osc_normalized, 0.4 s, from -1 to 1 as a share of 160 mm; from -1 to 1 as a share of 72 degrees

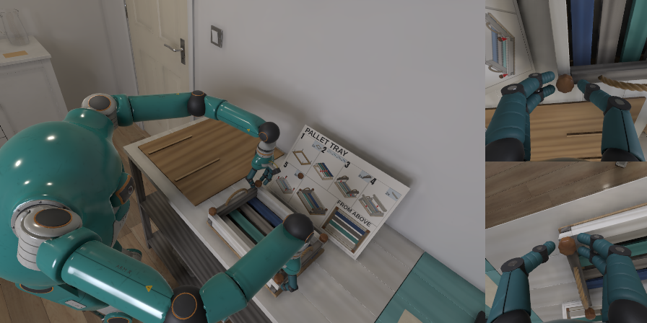R 599 -255 904, -1 -1 -100, -35 94 -1, 34, tips 0 -25 145, 12 25 147, -12 26 147. L 607 127 904, -1 0 -100, -89 -45 1, 34, tips 0 26 146, 12 -25 147, -12 -25 147. Base. Camera 363 -626 1683, 17 74 -66, 99 -13 10

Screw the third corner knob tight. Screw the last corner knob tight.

[0.003, 0.010, 0.000, 0.003, 0.008, 0.646, 0.46, 0.000, 0.000, 0.000, 0.000, 0.000, 0.000, 0.000, 0.000, 0.000, 0.005, -0.003, 0.003, 0.005, -0.005, 0.628, 0.46, 0.000, 0.000, 0.000, 0.000, 0.000, 0.000, 0.000, 0.000, 0.000, 0.000, 0.000, 0.000]
